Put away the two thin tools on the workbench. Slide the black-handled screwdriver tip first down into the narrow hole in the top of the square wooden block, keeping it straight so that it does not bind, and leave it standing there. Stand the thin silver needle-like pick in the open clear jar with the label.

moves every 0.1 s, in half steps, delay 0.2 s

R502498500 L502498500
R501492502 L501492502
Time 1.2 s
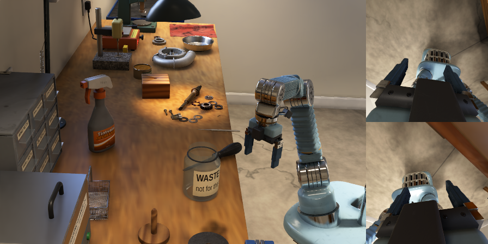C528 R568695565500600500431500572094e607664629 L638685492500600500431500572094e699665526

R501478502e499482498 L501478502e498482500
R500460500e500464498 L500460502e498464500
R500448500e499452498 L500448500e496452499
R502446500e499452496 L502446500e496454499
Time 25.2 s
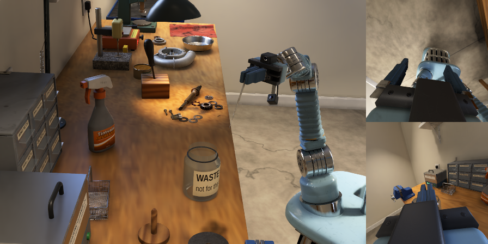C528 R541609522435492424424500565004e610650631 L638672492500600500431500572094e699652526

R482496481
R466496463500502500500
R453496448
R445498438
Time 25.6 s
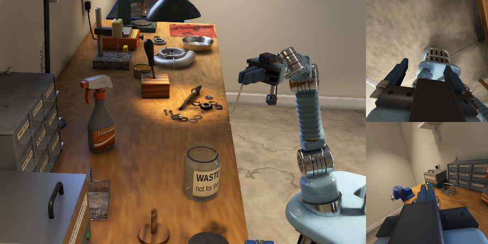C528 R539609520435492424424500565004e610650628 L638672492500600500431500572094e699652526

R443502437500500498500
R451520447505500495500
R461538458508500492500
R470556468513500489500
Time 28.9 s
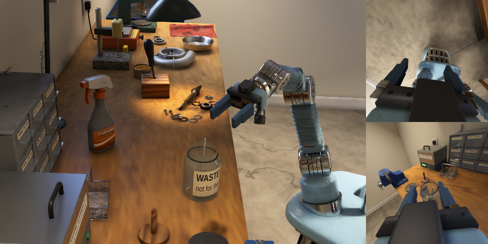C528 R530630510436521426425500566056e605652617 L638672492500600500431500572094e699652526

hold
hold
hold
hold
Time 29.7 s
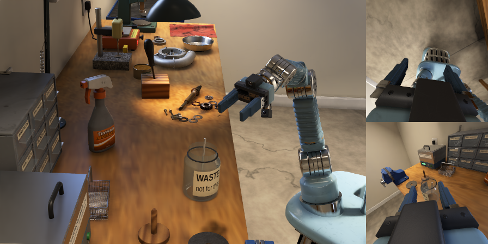C528 R533630514436522426425500566056e606651620 L638672492500600500431500572094e699652526

hold
hold
hold
hold
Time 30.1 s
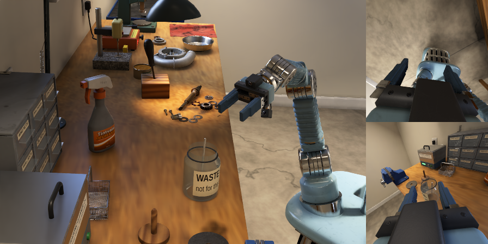C528 R533630514436522426425500566056e606651620 L638672492500600500431500572094e699652526

done
